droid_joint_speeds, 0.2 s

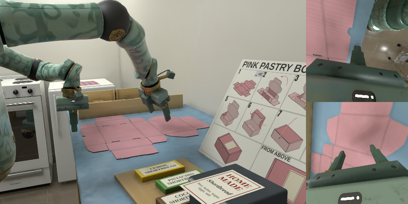R joints 104 3 -129 63 113 -36 58, 646 7 65, 41 31 -86, 24 -94 -23, 76. L joints 67 40 -81 123 105 -115 17, 360 144 27, -2 1 -100, -98 21 2, 0. Torso joints 337. Base. Camera 122 -868 317, 49 85 -20, 86 -50 -4

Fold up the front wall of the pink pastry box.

[0.00, -0.06, 0.21, 0.49, -0.39, -0.95, 1.16, 0.31, -0.01, 0.00, 0.00, 0.00, -0.01, 0.00, 0.00, 1.00, 0.001, 0.000, 0.000, 0.00]
